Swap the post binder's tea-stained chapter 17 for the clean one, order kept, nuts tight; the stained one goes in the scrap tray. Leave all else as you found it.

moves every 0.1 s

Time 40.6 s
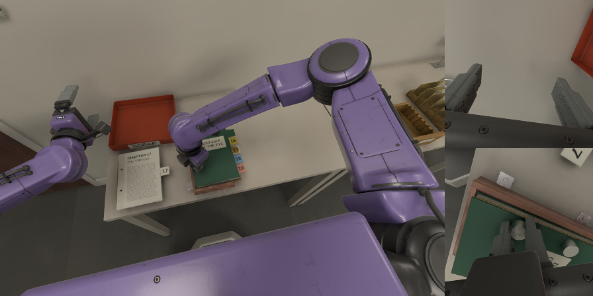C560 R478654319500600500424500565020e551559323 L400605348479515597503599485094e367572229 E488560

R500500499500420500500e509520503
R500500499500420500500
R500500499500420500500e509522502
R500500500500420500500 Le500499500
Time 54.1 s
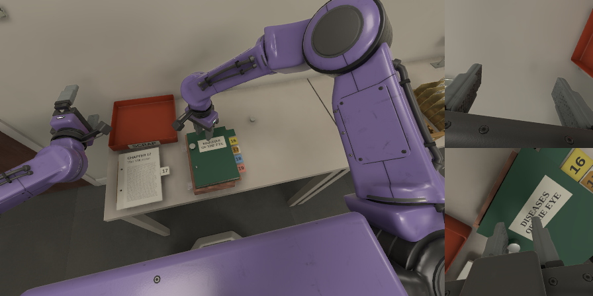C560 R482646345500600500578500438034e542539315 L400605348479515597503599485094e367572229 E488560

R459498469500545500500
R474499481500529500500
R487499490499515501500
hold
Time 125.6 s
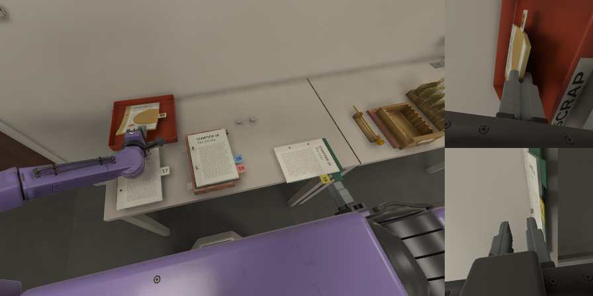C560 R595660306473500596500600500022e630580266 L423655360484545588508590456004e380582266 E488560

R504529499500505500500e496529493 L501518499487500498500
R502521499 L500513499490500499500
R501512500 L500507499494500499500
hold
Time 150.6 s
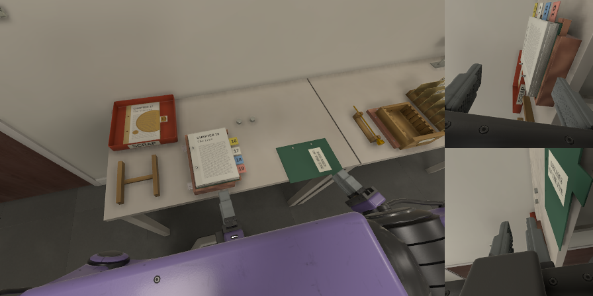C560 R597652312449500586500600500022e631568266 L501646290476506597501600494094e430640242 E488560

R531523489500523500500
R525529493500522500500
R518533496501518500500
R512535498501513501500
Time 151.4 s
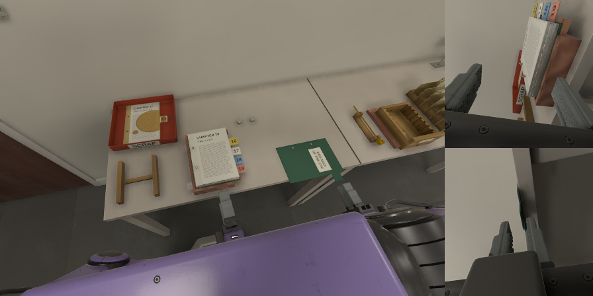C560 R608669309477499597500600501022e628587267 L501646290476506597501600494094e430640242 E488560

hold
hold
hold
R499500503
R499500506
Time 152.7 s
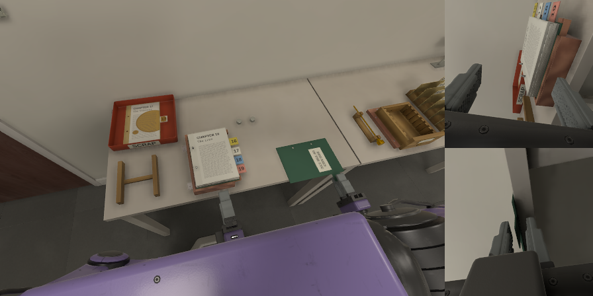C560 R606670318477500597500600500022e628587269 L501646290476506597501600494094e430640242 E488560

hold
hold
R500500500500500500478
hold
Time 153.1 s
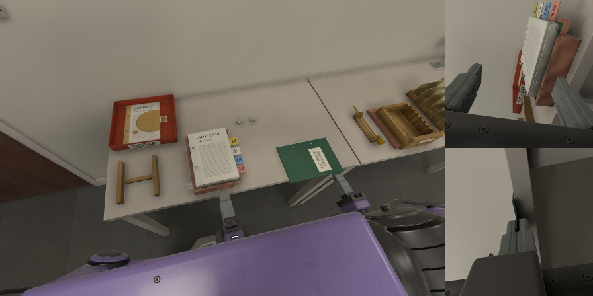C560 R606670319477500597500600500001e628587269 L501646290476506597501600494094e430640242 E488560

hold
hold
R500500500
R500497500
R500488500
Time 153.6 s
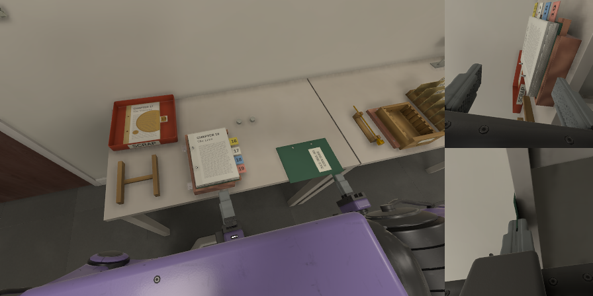C560 R606670319477500597500600500001e628586269 L501646290476506597501600494094e430640242 E488560

R500474500
R499461500500499500500
R496451503500498500500
R488452509501494500500
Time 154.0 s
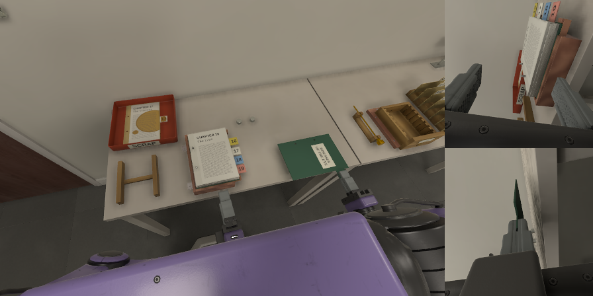C560 R606660319477501597500600499001e630576267 L501646290476506597501600494094e430640242 E488560

R478460518501489500500e502463496 Le500500499
R467472526501483500500
R460482532500479500500
R455487536500477500500
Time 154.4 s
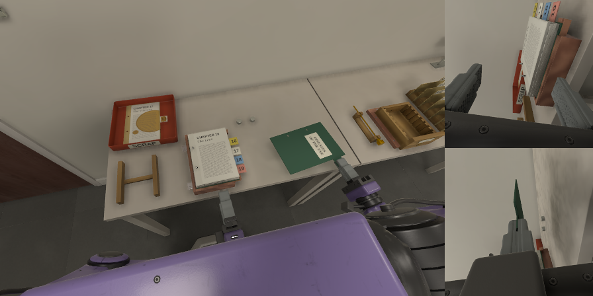C560 R599649324465500594500600500001e631566266 L501646290476506597501600494094e430640241 E488560

R453489537500476500500
R453490537500476500500
R453491537500475500500
R453491537500476500500
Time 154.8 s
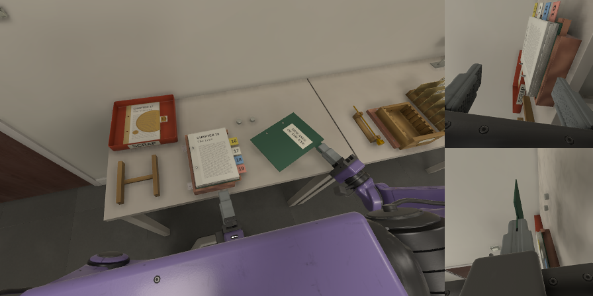C560 R584646336442500581500600500001e630567267 L501646290476506597501600494094e430640241 E488560

R454491537500476500500
R453492534500476500500
R453494528500476500500
R450496522500477500500
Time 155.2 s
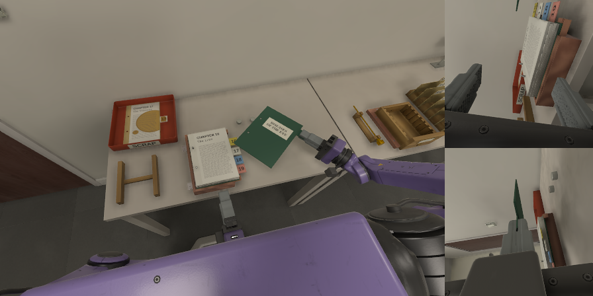C560 R569643347422500563500600500001e629574271 L501646290476506597501600494094e430640241 E488560

R447499516500477500500
R444500512500477500500
R443501510500476500500e484537523
R443501509499476500500e480537526
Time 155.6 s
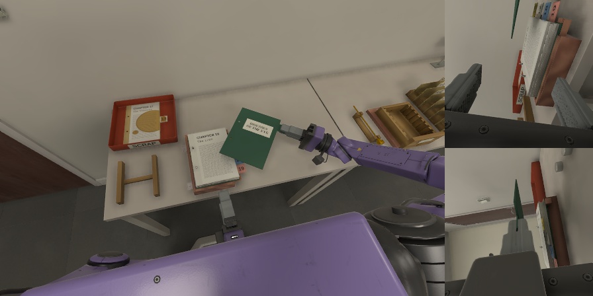C560 R552643353408500540500600500001e626585277 L501646290476506597501600494094e430640241 E488560

R443502508499476500500
R444502508500476500500
R444502508500476500500
R445502507500476500500
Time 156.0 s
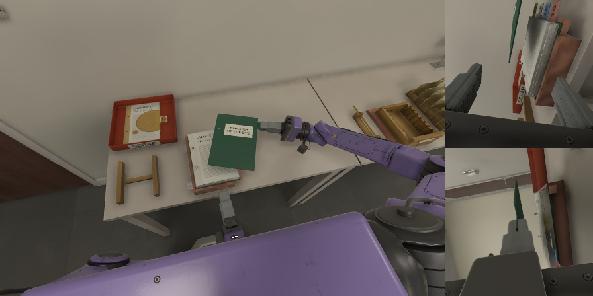C560 R531643356401499510499600500001e617596288 L501646290476506597501600494094e430640241 E488560

R447503505500478499500
R451505501500480499500
R456508497500483499500
R463511494500486500500
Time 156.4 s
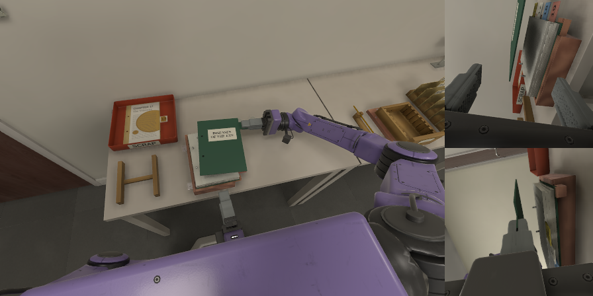C560 R517644357401500489500600500001e603603299 L501646290476506597501600494094e430640241 E488560

R471513493500490500500e471515514
R481513494500493500500
R490511496
R496507499
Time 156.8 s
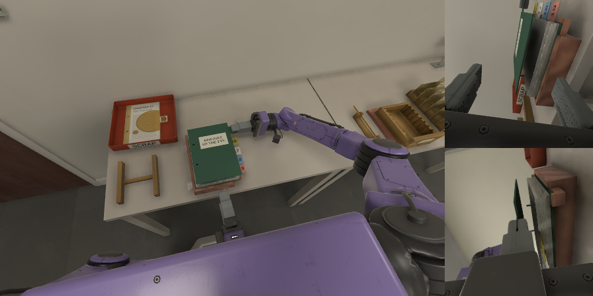C560 R507649354403500477500600500001e595607303 L501646290476506597501600494094e430640241 E488560

hold
R499501500
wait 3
R500500500
R499500500
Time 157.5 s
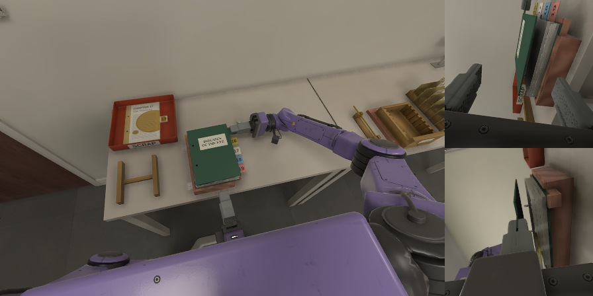C560 R507650354403500477500600500001e594607303 L501646290476506597501600494094e430640241 E488560

R498501500
R498502499
R498503499
R499505499
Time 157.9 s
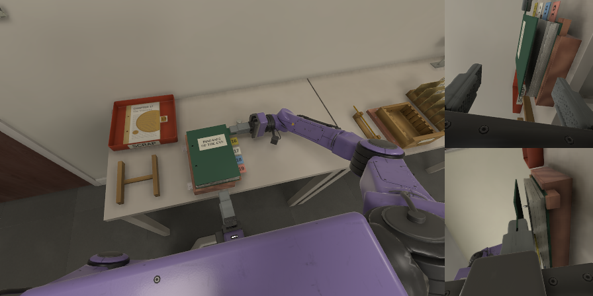C560 R506651354403500477500600501001e594607303 L501646290476506597501600494094e430640241 E488560

R499507500
R500508500
R500508500
R500507500
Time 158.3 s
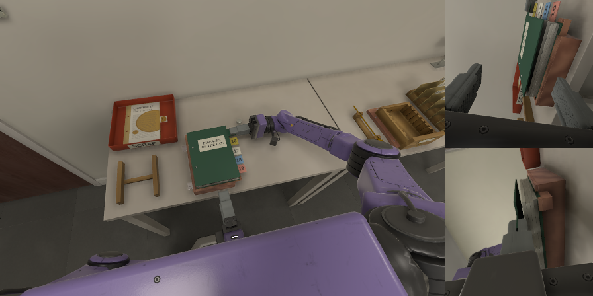C560 R506653354403500477500600500001e592608304 L501646290476506597501600494094e430640241 E488560

R500505500
hold
hold
hold
R500500500499500500519
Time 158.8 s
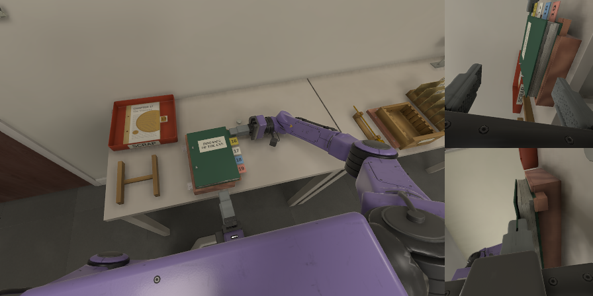C560 R506654354403500477500600500001e592609304 L501646290476506597501600494094e430640241 E488560

hold
hold
hold
hold
R503500501
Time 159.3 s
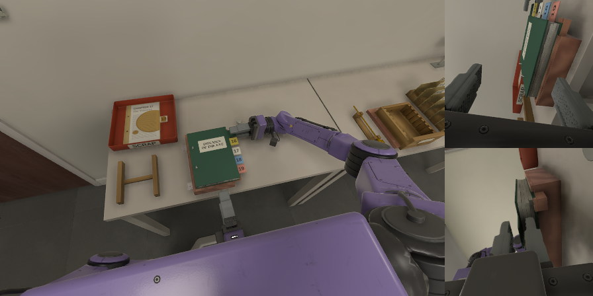C560 R506654354403500477500600500020e591609304 L501646290476506597501600494094e430640241 E488560

R508500502
R516499504501500498500
R522498507502500493516
R525496510504500483500
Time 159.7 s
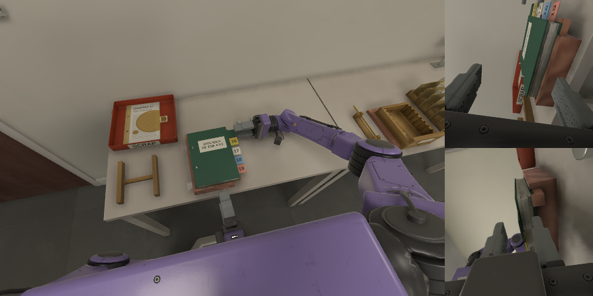C560 R511654356403504477504600501036e593608304 L501646290476506597501600494094e430640241 E488560

R524493513507500473500
R521491514509498464500e528455505
R519491514511494459500e519453508
R515493513513485461500
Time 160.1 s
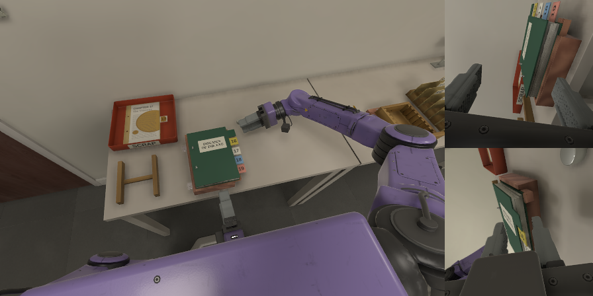C560 R518652360413542476541591511036e601595305 L501646290476506597501600494094e430640241 E488560

R511497512515475465500
R507501511515463470500
R504504511516455474500
R502504511517451478500
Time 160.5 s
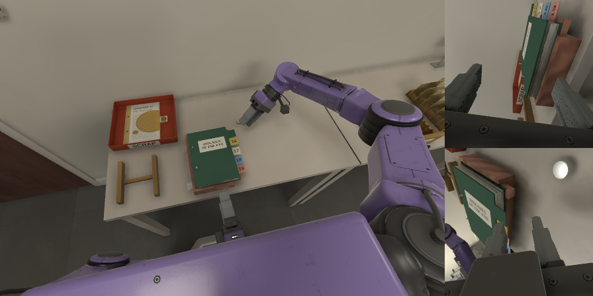C560 R520652364445572458556569545036e591586315 L501646290476506597501600494094e430640241 E488560

R501504511519449482500e438490525
R501504512521448485500e446492518
R500504514522447488500e456493511
R499504517524447491500e469493507
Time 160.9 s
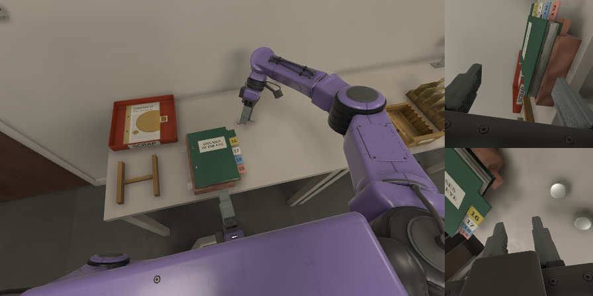C560 R521653367479587455534549580036e573583322 L501646290476506597501600494094e430640241 E488560

R497504518525447494500e483493504
R496503519526447498500e497495502 L500500500
R494503519526447502500e510498499
R494504519524446506500e516502498
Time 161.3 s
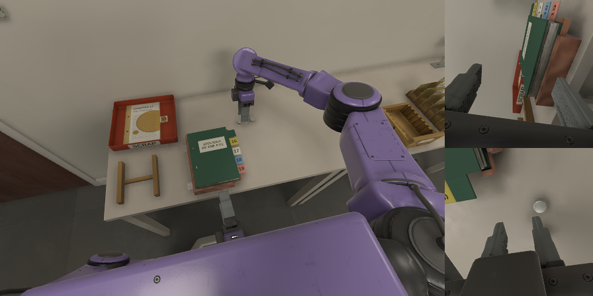C560 R520654374504598481475520595036e570581323 L501646290476506597501600494094e430640241 E488560

R493507518521445509500e521505495
R494512514515442509500e516511495
R495517509509442507500e509516495
R497519504505450504500
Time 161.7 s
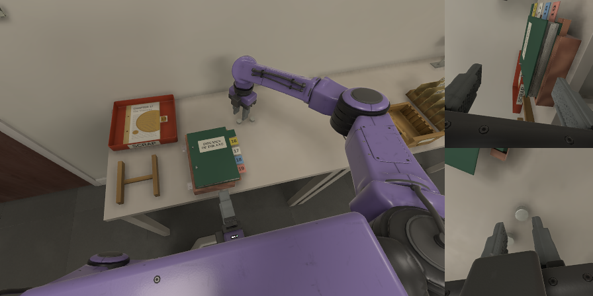C560 R518657378501600498427502568036e575584321 L501646290476506597501600494094e430640241 E488560

R498516501502462502500
R499510500501477501500
R500505500
hold
